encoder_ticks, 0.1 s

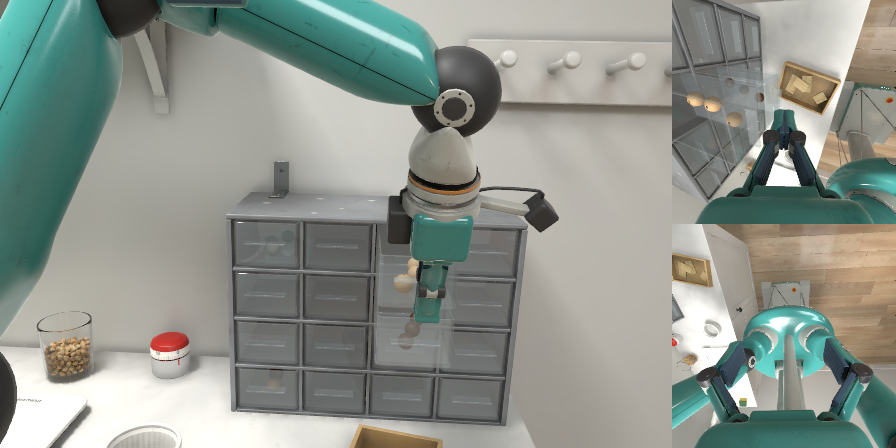R joints -56 22 59 -12 115 52, 304 14 492, 0 0 -100, 0 -100 0, 96. L joints 9 10 102 -43 68 8, 425 418 246, 0 34 -94, 0 -94 -34, 0. Torso joints 530. Camera 357 -115 468, -5 97 -25, 100 6 2
1410,2301,2721,1909,3357,2645,96,2153,2159,3207,1557,2820,2136,0,530

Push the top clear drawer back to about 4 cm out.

1410,2301,2720,1909,3357,2644,96,2175,2160,3191,1559,2817,2108,0,530
